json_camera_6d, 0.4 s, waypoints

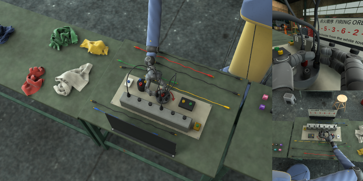R 143 26 1864, 17 90 -39, -98 17 -4, 14, tips 0 -19 159, 15 18 160, -15 18 160. Base. Camera 2623, -9 -47 -88
{"arm": {"position": [0.143, 0.026, 1.864], "rotation": [-0.026, -0.393, -0.919, -0.985, 0.169, -0.044], "gripper": 0.014, "thumb": [0.000, -0.019, 0.159], "index": [0.015, 0.018, 0.160], "middle": [-0.015, 0.018, 0.160]}, "base": [0.000, 0.000, 0.000]}

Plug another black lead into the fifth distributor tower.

{"arm": {"position": [0.142, 0.025, 1.858], "rotation": [-0.021, -0.358, -0.934, -0.985, 0.169, -0.042], "gripper": 0.001, "thumb": [0.000, -0.010, 0.154], "index": [0.015, 0.011, 0.156], "middle": [-0.015, 0.010, 0.156]}, "base": [0.000, 0.000, 0.000]}
